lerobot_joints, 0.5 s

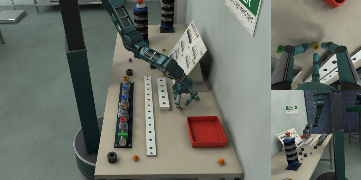R joints 64 34 55 33 -64 122, 360 -449 35, 0 0 -100, -97 25 0, 34, tips 0 -25 152, 22 13 152, -22 13 152. Torso joints 735. Base. Camera -112 -1436 895, 19 79 -58, 97 -25 -3
{"j1.pos": 63.9, "j2.pos": 33.7, "j3.pos": 55.4, "j4.pos": 32.9, "j5.pos": -64.5, "j6.pos": 122.4, "grip.pos": 23, "thumb_x.pos": 0.0, "thumb_y.pos": -25.2, "thumb_z.pos": 152.2, "index_x.pos": 22.0, "index_y.pos": 12.7, "index_z.pos": 152.5, "middle_x.pos": -21.8, "middle_y.pos": 12.6, "middle_z.pos": 152.5, "t1.pos": 734.8, "forward.pos": 0.0, "left.pos": 0.0, "turn_left.pos": 0.0}

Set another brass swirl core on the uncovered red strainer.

{"j1.pos": 63.9, "j2.pos": 34.6, "j3.pos": 49.5, "j4.pos": 34.3, "j5.pos": -60.3, "j6.pos": 119.2, "grip.pos": 23, "thumb_x.pos": 0.0, "thumb_y.pos": -24.5, "thumb_z.pos": 152.4, "index_x.pos": 22.1, "index_y.pos": 12.8, "index_z.pos": 152.4, "middle_x.pos": -21.8, "middle_y.pos": 12.5, "middle_z.pos": 152.5, "t1.pos": 734.8, "forward.pos": 0.0, "left.pos": 0.0, "turn_left.pos": 0.0}
